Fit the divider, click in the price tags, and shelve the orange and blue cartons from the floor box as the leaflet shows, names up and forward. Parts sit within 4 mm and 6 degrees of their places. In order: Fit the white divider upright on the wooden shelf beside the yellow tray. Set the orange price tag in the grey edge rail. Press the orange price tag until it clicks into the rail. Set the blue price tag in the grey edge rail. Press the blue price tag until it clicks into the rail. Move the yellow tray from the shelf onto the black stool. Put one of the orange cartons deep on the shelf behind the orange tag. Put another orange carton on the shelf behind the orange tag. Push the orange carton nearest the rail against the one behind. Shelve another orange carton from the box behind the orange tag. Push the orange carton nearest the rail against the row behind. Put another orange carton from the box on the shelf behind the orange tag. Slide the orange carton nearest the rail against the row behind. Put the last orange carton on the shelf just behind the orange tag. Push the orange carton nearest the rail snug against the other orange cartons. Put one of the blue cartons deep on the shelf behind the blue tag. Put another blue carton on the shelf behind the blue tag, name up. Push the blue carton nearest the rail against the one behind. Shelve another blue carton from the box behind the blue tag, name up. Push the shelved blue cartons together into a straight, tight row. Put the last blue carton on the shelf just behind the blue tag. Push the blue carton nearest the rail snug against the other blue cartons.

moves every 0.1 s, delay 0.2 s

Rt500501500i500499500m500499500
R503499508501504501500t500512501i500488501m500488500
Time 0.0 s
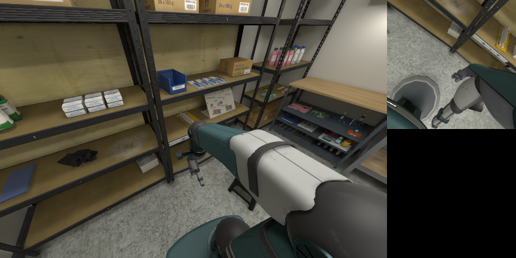C538 R504627327521582447470557576096t515488623i521606624m504606625e535536257 E478539

R508498520503510501500t500511501i500487501
R512497531505514502500t500514501i500487501m500488500
R514496537506516502500t500513500i500488500m500488500
R516496541506517502500t500512500i500489500m500488500
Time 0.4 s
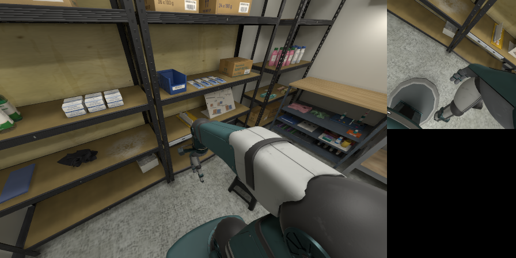C538 R507626337511585448482553583075t515502625i521591626m504593625e533536260 E478539

R517496543507517502500t500512500i500490500m500488500
R519496545508517503500t500511500i500489500m500488500
R521495544508517502500t500510500i500488500m500488500
R524495544508517502500t500509500i500494500m500489500
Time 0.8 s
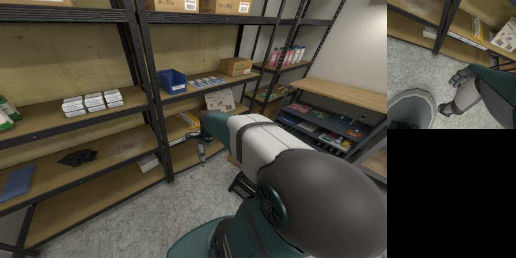C538 R512625353497589455499545589050t515515625i521579626m504580625e529535269 E478539

R527496544508517502500t500504500i500494500m500495500
R530496543508517502500t500503500m500497500
R533495542508517502500t500500499i500498500
R536495540509516502500t500506499i500495499m500497499
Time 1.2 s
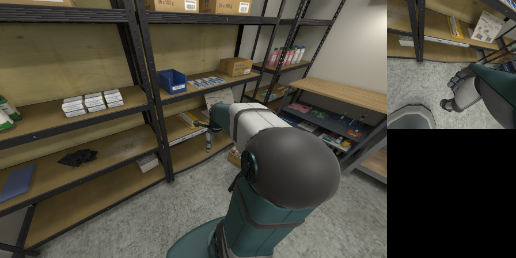C538 R522623372484593467521536591033t515522625i521570626m504570625e529535279 E478539

R539496538509516502500t500499500i500499500m500499500
R541496536508516502500t500505499i500496499m500498499
R542496535508516502500t500500501i500502500m500501500
R544496531509516502500
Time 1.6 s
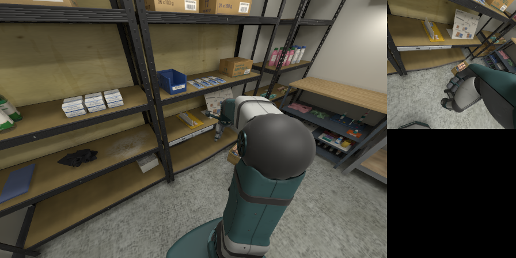C538 R537621389475595483541527587028t515524624i521567625m504568625e531536289 E478539

R547496526509516501500
R548496520509516501500
R547496514509516501500
R547495506510516501500
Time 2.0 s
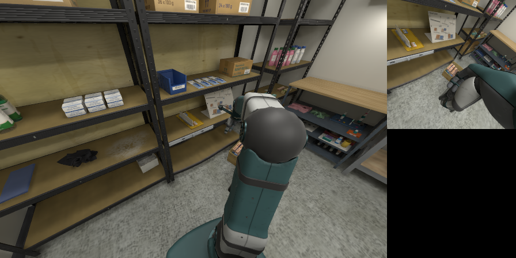C538 R555620402470595500560518578029t515525625i521569625m504569625e535538295 E478539

R547496498510516501500
R546496490510516501500
R544496483509516501500
R543496477509516501500
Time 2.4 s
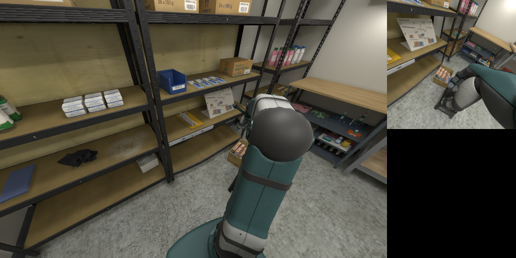C538 R574618403471593521577510563029t515525625i521569625m504569625e537537294 E478539

R542497474509516501500
R540497471509516501500
R539497469509516500500
R538496467510516500500
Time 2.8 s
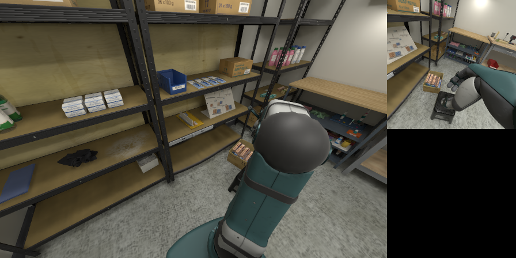C538 R591616393476589540590504544029t515525625i521569625m504569625e537536287 E478539

R536497467510516500500
R535497466509516500500
R534497464509516499500
R533497463510515499500
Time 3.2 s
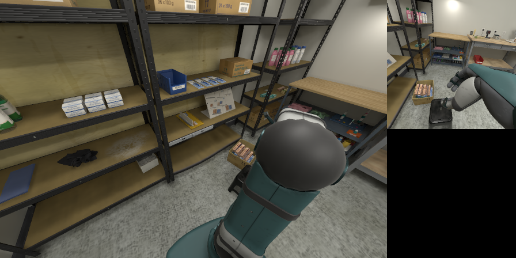C538 R609614379489580559598499519029t515525625i521569625m504569625e535535280 E478539

R532497462510515499500
R532497461510516499500
R531497461510515498500
R528498464509514498500
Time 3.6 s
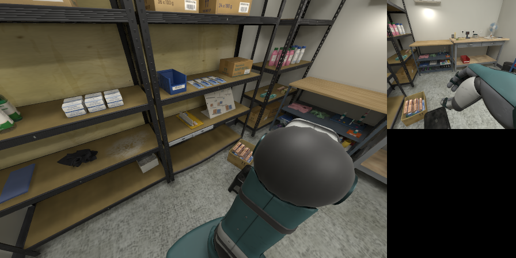C538 R622612363505570571600497496029t515525625i521569625m504569625e532535276 E478539

R524498469507512498500
R516499479505508499500
R508499490
hold
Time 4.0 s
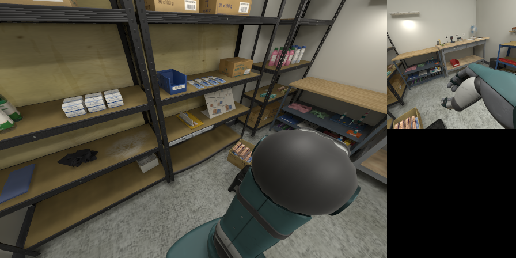C538 R630611353517563576598496481029t515525625i521569625m504569625e531535275 E478539

R501500499
hold
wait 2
R500502500
R500506500e500506500
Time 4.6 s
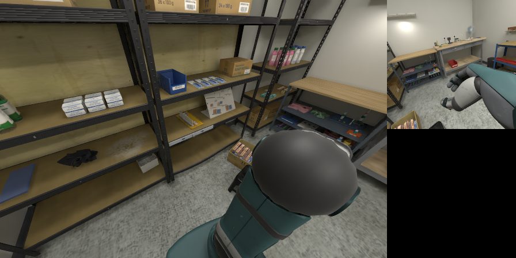C538 R631611352518563576598496481029t515525625i521569625m504569625e531535275 E478539

R500510500e499511500
R500513500e499515499
R500516500e499517500
R500520500e500520500
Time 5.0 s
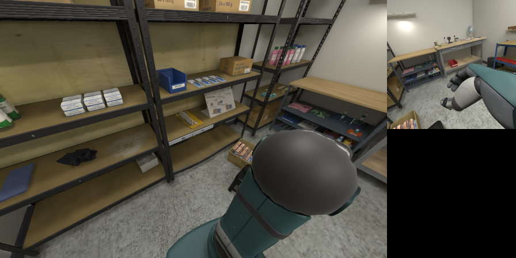C538 R631611352518563576598496481029t515525625i521569625m504569625e532535275 E478539

R500524500e501521501
R500527500e503521502
R500524500e502521501
R500522500e500521500
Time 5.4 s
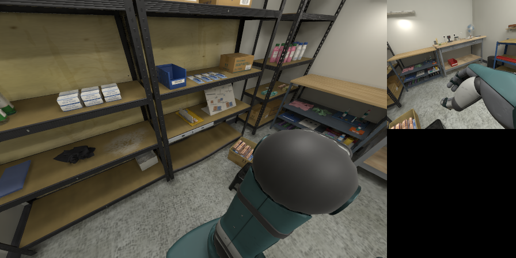C538 R631613352518563576598496481029t515525625i521569625m504569625e532533275 E478539

R500520500e499521500
R500521500e500521500
R500521500e500521500
R500522500e500521500
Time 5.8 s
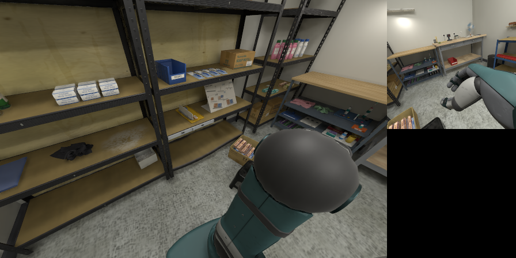C538 R631613352518563576598496481029t515525625i521569625m504569625e532533276 E478539

R500520500e499521499
R500520500e499521500
R500520500e499521500
R500522500e500521500
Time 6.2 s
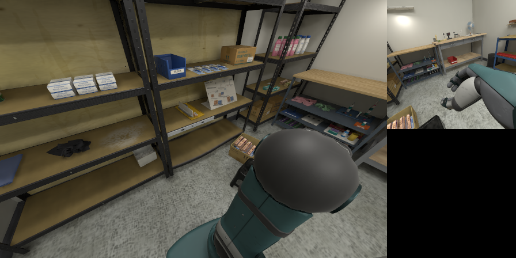C538 R631613353518563576598496481029t515525625i521569625m504569625e532533276 E478539

R500521500e500521500
R500520500e499521500
R500521500e500521500
R500521499e500521500
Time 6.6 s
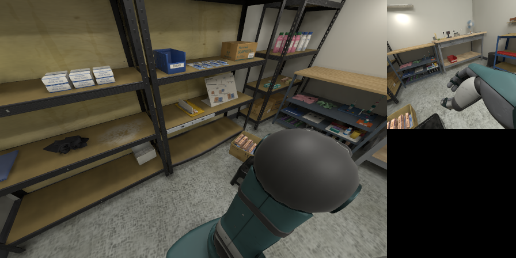C538 R631613353518563576598496481029t515525625i521569625m504569625e532533276 E478539

R500520499e499521500
R500520500e500521500
R500520500e500521500
R500521500e500521500
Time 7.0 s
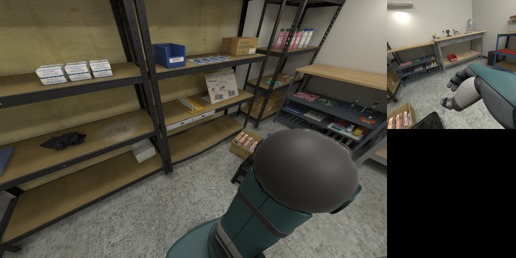C538 R631613352518563576598496481029t515525625i521569625m504569625e532533275 E478539

R500521500e500521500
R500522500e500521500
R500521500e500521500
R500521500e500521500
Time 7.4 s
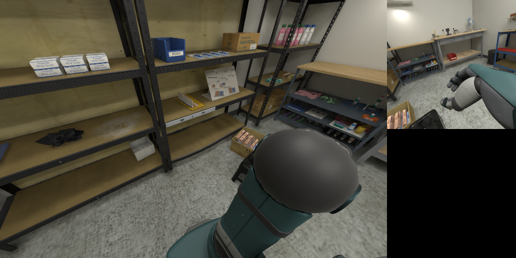C538 R631613352518563576598496481029t515525625i521569625m504569625e532535275 E478539

R500520500e500521500
R500520500e500521500
R500520500e500521500
R500521500e500521500
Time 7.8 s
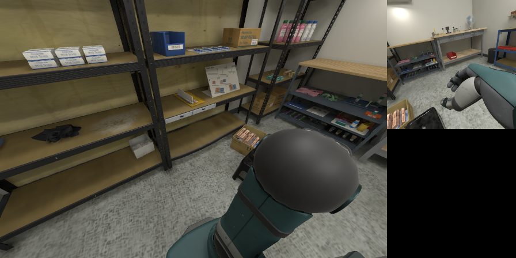C538 R631613352518563576598496481029t515525625i521569625m504569625e532535275 E478539

R500521500e500521500
R500520500e499521500
R500517500e498521499
R500513500e497519498
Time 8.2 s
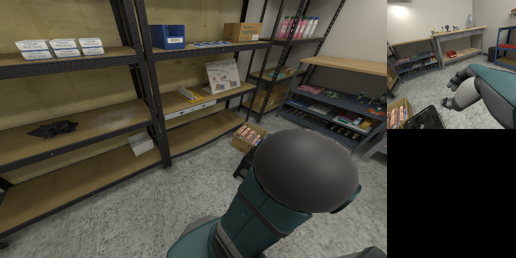C538 R631613352518563576598496481029t515525625i521569625m504569625e532535275 E478539

R500509500e498513499
R500505500e500506500
hold
hold
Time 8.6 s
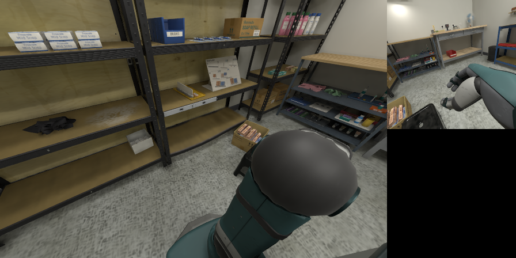C538 R631611353518563576598496481029t515525625i521569625m504569625e531534275 E478539

B501500501
B506500504
B515500509
R500501500 B525500515
B533501520
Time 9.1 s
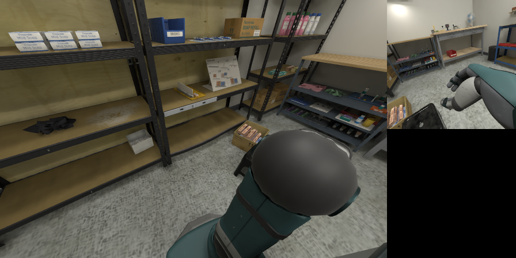C538 R631611353517563576598496481029t515525625i521569625m504569625e531534276 E478539

B541501526
R500500501 B548501529
B554502532
B559502536
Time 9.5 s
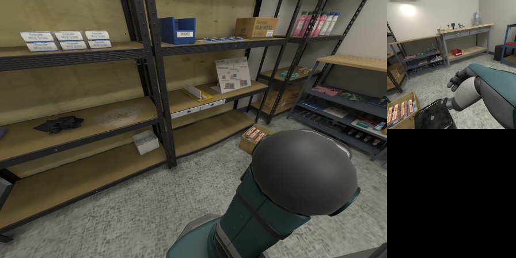C538 R631611353517563576598496481029t515525625i521569625m504569625e531535275 E478539

B564502538
B568502540
B570503543
R499500500 B571503543
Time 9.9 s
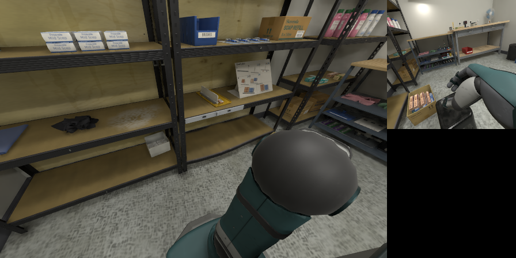C538 R631611353517563576598496481029t515525625i521569625m504569625e530535279 E478539

B570503541
B569503540
B567503540
B563502537
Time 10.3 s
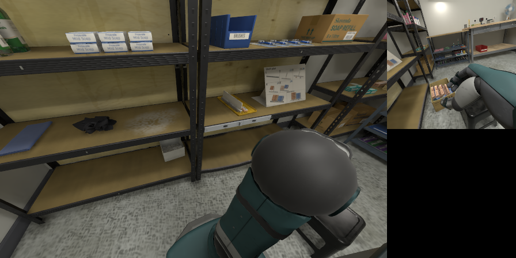C538 R631611353517563576598496481029t515525625i521569625m504569625e530534278 E478539

B558502534
B552502531
R500500500 B546502527
B538501522
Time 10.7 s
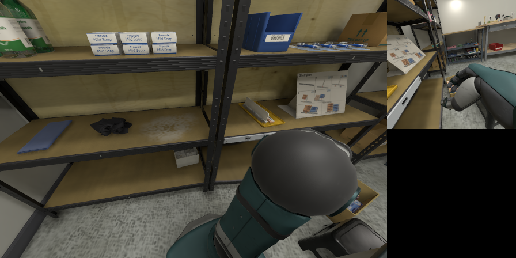C538 R631611353517563576598496481029t515525625i521569625m504569625e530534277 E478539

B530501517
R501500499 B522501512
B513500507
hold
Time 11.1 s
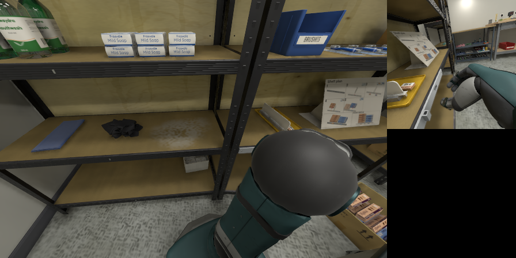C538 R631611352518563576598496481029t515525625i521569625m504569625e531535276 E478539

hold
hold
hold
hold
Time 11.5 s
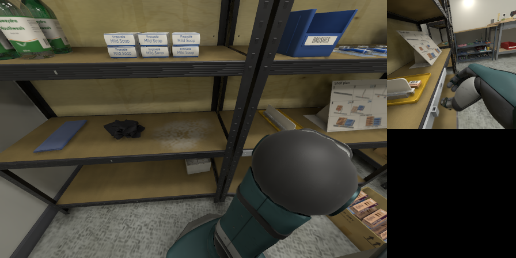C538 R631611352518563576598496481029t515525625i521569625m504569625e531535275 E478539

hold
B500500500 E496501
E476507
E446517
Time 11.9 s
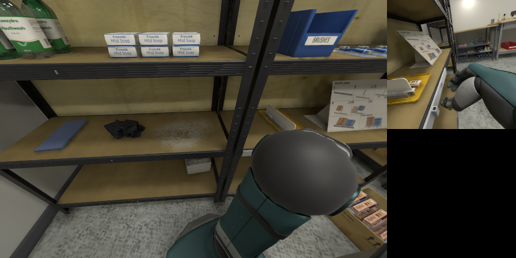C538 R631611352518563576598496481029t515525625i521569625m504569625e531535275 E478539

E415527
E397532
E400531
E423524
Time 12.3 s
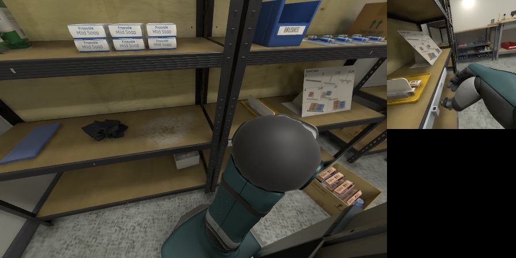C543 R599610381499563578600496504029t515525625i521569625m504569625e520533282 E465543

hold
hold
hold
hold
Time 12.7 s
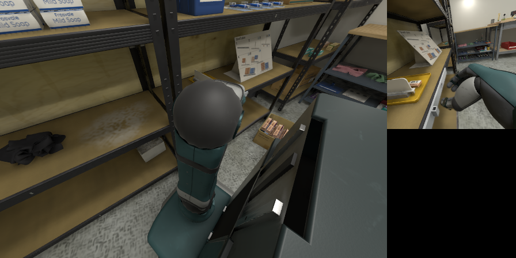C548 R547608405476563574594496535029t515525625i521569625m504569625e503531287 E447548

hold
hold
hold
R489500511500497500500
R477500523500493500500
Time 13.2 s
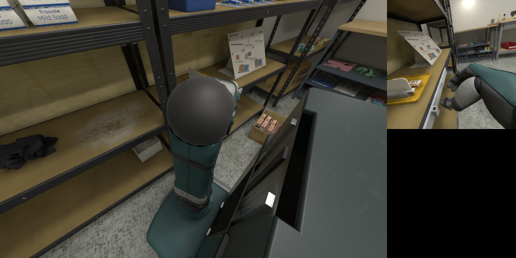C549 R545608406475563573593496536029t515525625i521569625m504569625e502531287 E446549

R469501533500491500500
R464501537500490500500
R461502539500490500500
R460501540501490500500
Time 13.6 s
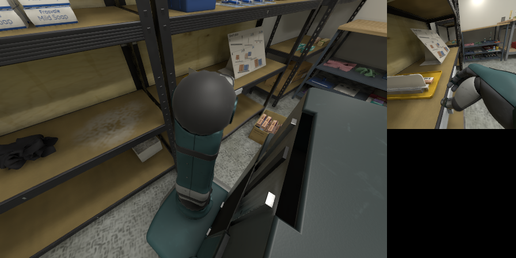C549 R533608418466563570588496547029t515525625i521569625m504569625e504532295 E446549

R460501540501491501500
R459501540501491501500
R459501539501491500500
R459501540500492500500
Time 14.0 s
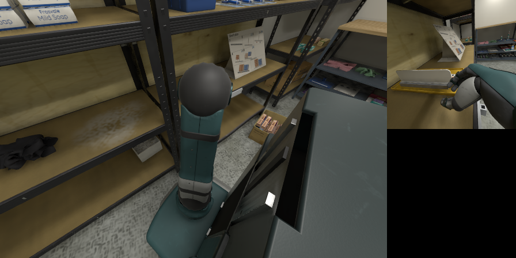C549 R516609435457563565581496558029t515525625i521569625m504569625e505534308 E446549

R460501540500492500500
R461501539501493500500
R465503534501494501500
R471508529501495501500
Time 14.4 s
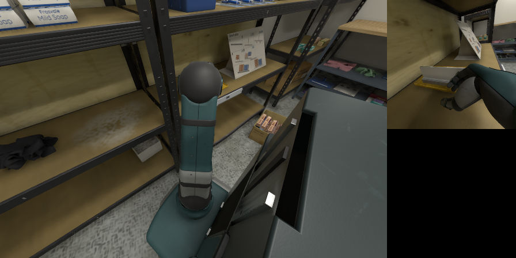C549 R500609452450563559574496567029t515525625i521569625m504569625e503540321 E446549

R482516519
R494521511
R506517509500501500500
R514511511500502500500
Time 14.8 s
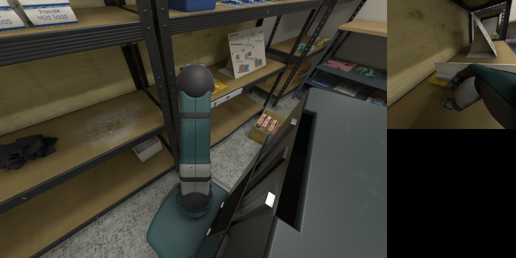C549 R492615461447562557571496571029t515525625i521569625m504569625e501545331 E446549

R518504513500503500500
R520503515500503500500
R521503516500503500500m499503501
R521503515499503500500
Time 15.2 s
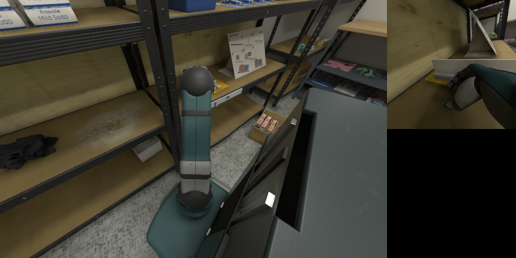C549 R498617466449562559573495568028t515525625i521569625m505567624e503548336 E446549

R520503515499503501500
R519503514500503501500m499504502
R512503509m498504502
R505503503
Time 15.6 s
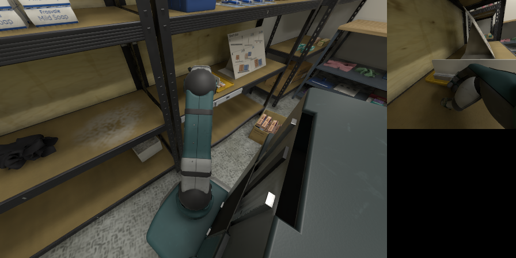C549 R507617473452562562576495565028t515525625i521569625m505568625e505552340 E446549

hold
Rm499503501
R500502500
R497493498
R496481495m499503500
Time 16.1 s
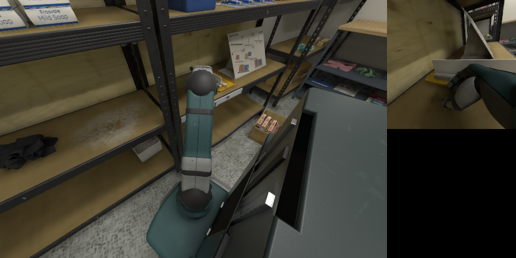C549 R508617473452562562576494565029t515525625i521569625m504569626e506552341 E446549

R503466491499501500500m500500499
R514459488499502500500m501498499
R524458484500504500500
R530461481500505500500
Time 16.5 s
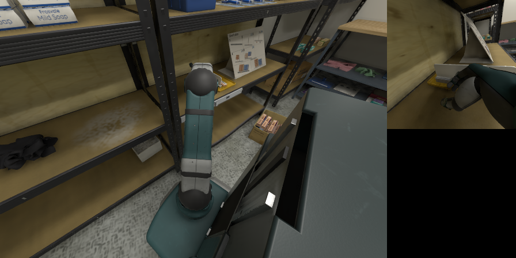C549 R509607471452563562577495564030t515525625i521569625m503571626e506547334 E446549

R536468480500506499500
R542477481500507499500
R546492483500507499500
R547503485500507499500
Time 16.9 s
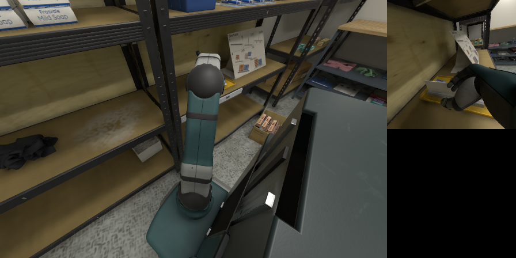C549 R522592463458563565581495558029t515525625i521569625m504569625e509542325 E446549

R541511489499506499500
R531512493499505499500
R518509497
hold
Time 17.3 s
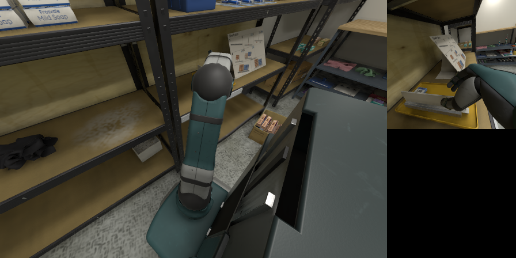C549 R540594457465564569587494550029t515525625i521569625m504569625e512541323 E446549

hold
hold
hold
R499510502501501501500
R498519505501501502500
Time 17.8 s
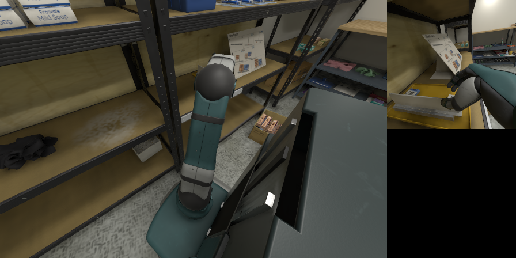C549 R543595457466564569587494548029t515525625i521569625m504569625e513542323 E446549

R497521508500500502500
R495517509
R495515510500499500500
R495513510500499500500
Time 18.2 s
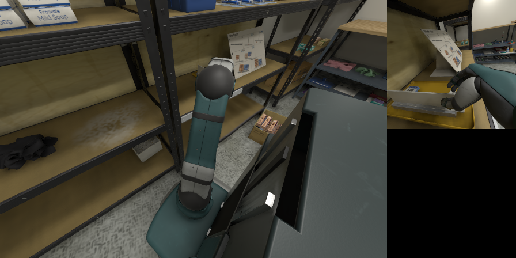C549 R542604460464563569587496548029t515525625i521569625m504569625e514544328 E446549

R497509506
hold
hold
Rt500507500i500495500m500495500
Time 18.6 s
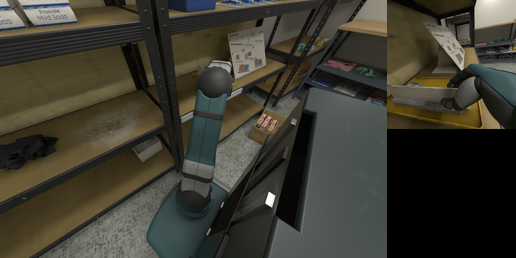C549 R541607462464563569587496549029t515525625i521569625m504569625e514546331 E446549

hold
Ri500495500m500495500
Rt500506500i500495500m500495500
Rt500506500i500495500m500495500
Rt500506500i500495500m500494500
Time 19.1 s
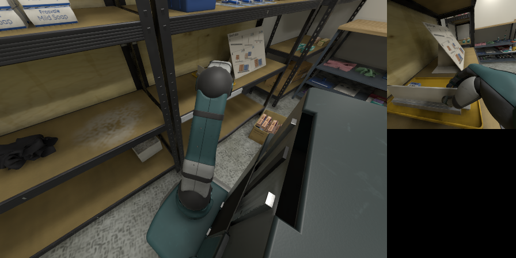C549 R541607462464563569587496549017t515531625i521564625m504564626e514546331 E446549

Rt500506500i500495500m500494500
Rt500506500i500495500m500494500
Rt500506500i500495500m500494500
Rt500502499i500494500m500499499
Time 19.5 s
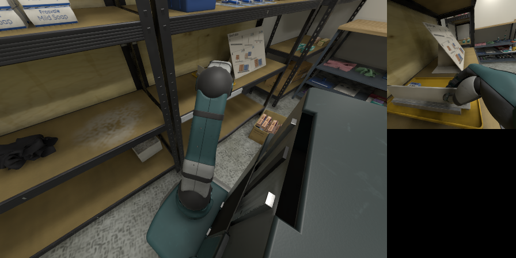C549 R541607462464563569587496549003t515539625i521557626m504556626e514546331 E446549

Rt500508497i500496499m500497498
Rt502521491i499489495m500492496
Rt504533484i498482490m500488494
Rt505535481i498479488m501487493
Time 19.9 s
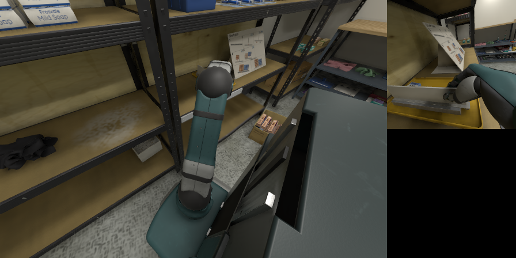C549 R541607462464563569587496549000t515539625i521554626m504556626e514546331 E446549

Ri497479489
Ri496480490
Rt504534482
Ri498479489
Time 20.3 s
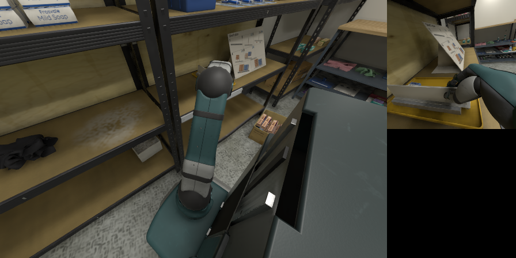C549 R541607462464563569587496549000t515542624i521554625m505555625e514546331 E446549

hold
R500498500
R500489499
R499480496
